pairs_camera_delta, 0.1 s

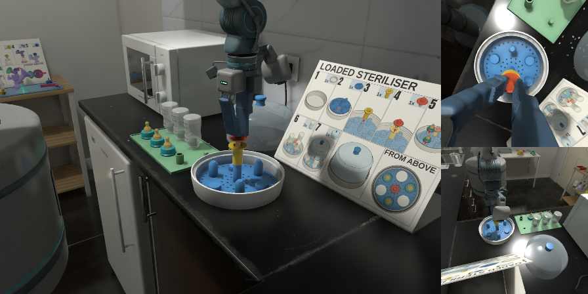R 47 -39 843, 1 91 41, 65 -31 69, 15. Camera 458, -1 -91 -41

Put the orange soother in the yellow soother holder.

position x=+1 y=+13 z=+5 rotation rx=+0.1 ry=+0.1 rz=-0.2 grip=-6
